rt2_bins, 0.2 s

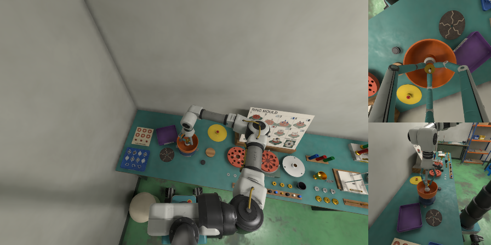R 479 -32 166, 0 0 -100, 91 42 0, 24, tips 0 -18 199, 16 10 199, -16 9 199. Base. Camera 44 -7 1226, 48 0 -88, -1 -100 0

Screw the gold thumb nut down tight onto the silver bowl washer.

0 128 128 121 128 128 128 242 128 126 129 130 129 128 126 129 129 128 128 128
